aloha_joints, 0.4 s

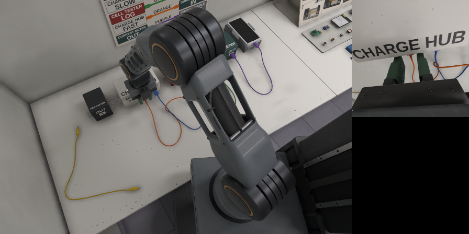R joints 54 42 103 0 35 12, 326 -370 68, -1 0 -100, -91 -41 0, 27. Torso joints 519. Base. Camera 230 64 793, -2 -43 -90, -100 7 -1
[0.946, 0.730, 1.806, -0.005, 0.613, 0.202, 0.28, 0.519, 0.000, 0.000, 0.000]

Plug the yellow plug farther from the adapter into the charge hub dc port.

[0.818, 0.557, 2.010, 0.000, 0.580, 0.732, 0.20, 0.519, 0.000, 0.000, 0.000]
